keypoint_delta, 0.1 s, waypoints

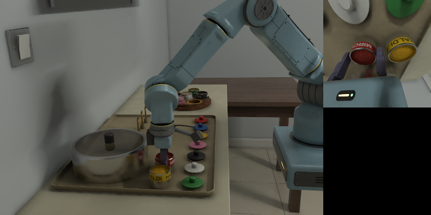R -13 418 814, 0 100 -1, -6 -1 -100, 63. Base. Camera 457, -2 30 95, 100 5 0

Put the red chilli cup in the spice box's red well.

R501500499496499462500500542 B500499500
